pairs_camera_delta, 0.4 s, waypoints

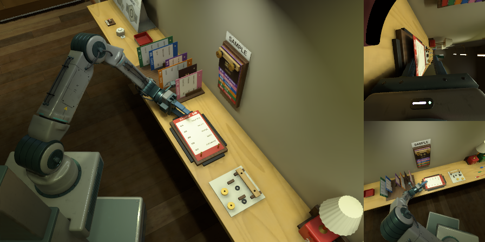R 19 -24 1207, 78 57 -26, 7 -50 -86, 45. Base. Camera 984, -1 -61 -79

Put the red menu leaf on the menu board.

position x=-28 y=-30 z=+22 rotation rx=+3.7 ry=-7.4 rz=-11.6 grip=-19 | base forward=+0 left=+0 turn_left=+0.0
